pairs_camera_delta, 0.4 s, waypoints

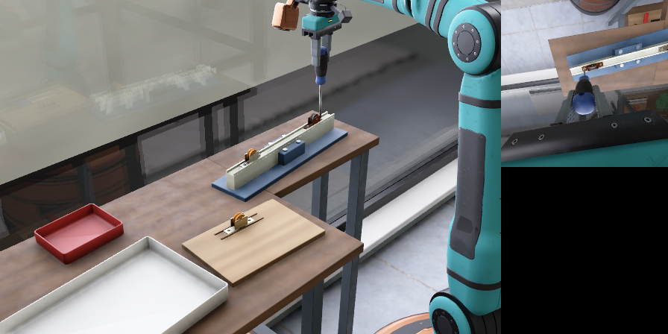R 184 -282 1652, 2 87 50, -66 38 -64, 31. Camera 817, -1 -86 -50

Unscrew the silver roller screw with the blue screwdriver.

position x=-2 y=+4 z=-3 rotation rx=-0.6 ry=-52.4 rz=-29.8 grip=-10
